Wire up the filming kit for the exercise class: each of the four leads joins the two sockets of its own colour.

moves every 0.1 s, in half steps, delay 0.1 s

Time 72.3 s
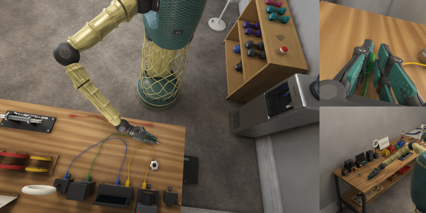C568 R517757289586542471468500405013e402662376

R494464495500504503500
R482452491503512510500
R471450486506522515500
R464456481508528516500
R459466475510530517500
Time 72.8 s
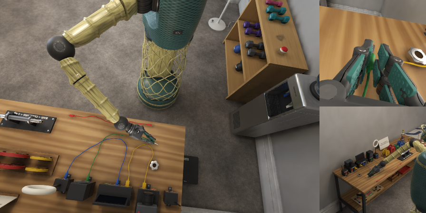C568 R512747286578549462456500410013e398647378

R453474473510530517500
R450478473511530516500
R446482472509532514500
R443484470509534512500
R442490467508534509500
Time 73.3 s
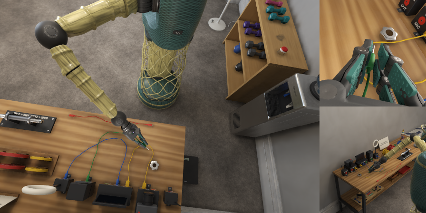C568 R498741279557563447432500427013e400629377

R441494466507536508500
R439496465504536505500e495492506
R438498466500536500500e486512512
R438500466497536498500e476532519
R441502466494536498500e471552523
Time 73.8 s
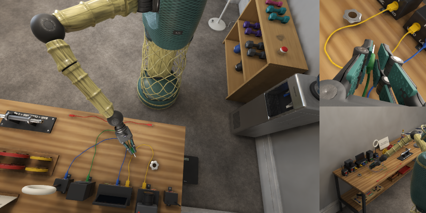C568 R481739270535567434412500453013e398628379

R442508467490536497500e473564523
R444510468485534496500
R447512468484532495500
R449512468482532497500
R454518468481532499500
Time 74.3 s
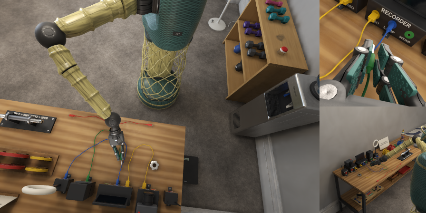C568 R465742260514558420401500484013e392645384

R459520465478530499500
R467524458480528500500
R475524454482526501500
R486518455487518500500
R495510464
